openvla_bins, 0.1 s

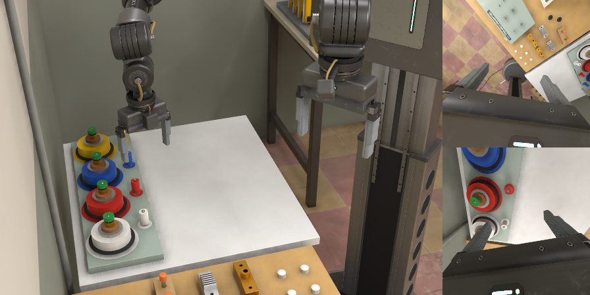R -186 2 1588, 2 84 54, 78 -35 51, 110. L 188 -15 1067, 3 84 55, -80 -31 51, 110. Base. Camera 1041, -3 -84 -54

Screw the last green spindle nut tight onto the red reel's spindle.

128 128 128 128 128 128 255 128 128 128 128 128 128 255 128 128 128
